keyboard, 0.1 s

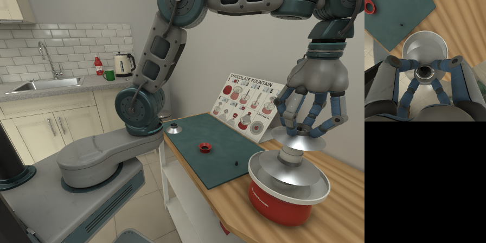R 289 200 370, 0 100 0, 50 0 -86, 47, tips 0 -34 157, 33 0 157, 0 33 157, -33 0 157. Base. Camera 468, -1 44 90, 100 3 0

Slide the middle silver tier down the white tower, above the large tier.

> f8 w1 x15
